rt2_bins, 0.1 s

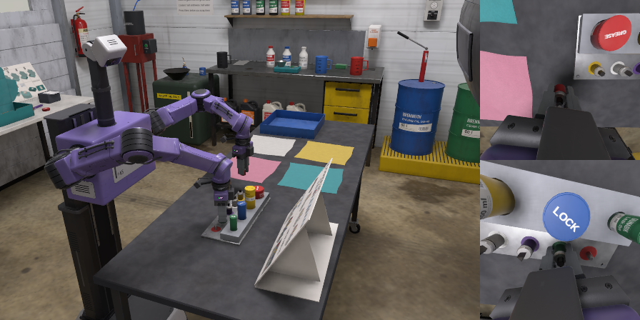R 481 54 29, 1 0 -100, 36 -93 0, 23. L 457 326 97, 0 0 -100, -19 -98 0, 23. Base. Camera 1033 -1098 817, -35 85 -40, 93 37 -2

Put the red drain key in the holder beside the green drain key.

0 128 128 128 128 128 128 152 128 128 128 128 128 128 220 128 128 128
